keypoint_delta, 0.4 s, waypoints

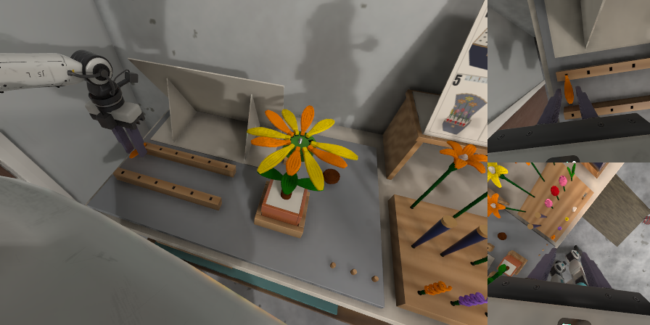R 390 228 14, 0 100 0, 20 0 -98, 63. L -325 506 469, 0 100 0, 95 0 -32, 36. Base. Head 28 50. Camera 1331, 0 77 64, 100 0 0

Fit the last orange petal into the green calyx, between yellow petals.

R500500499501500496500500505 L501500500464500511533499489 B500500500
